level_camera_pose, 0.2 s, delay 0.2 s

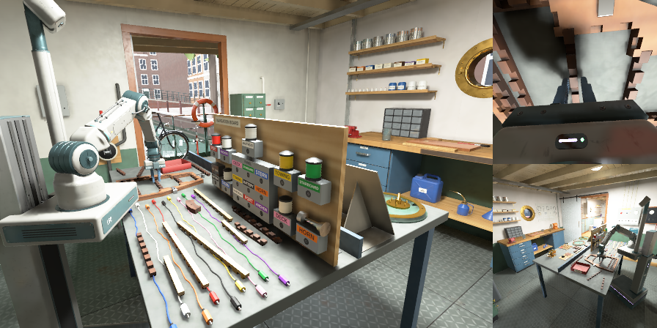R -545 461 1431, -1 100 -1, 86 1 51, 23. Base. Camera 1348, -1 25 97, 100 2 0
R364615608499600499586501551023 B500500500

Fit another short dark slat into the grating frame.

R365603605499600499588501548045
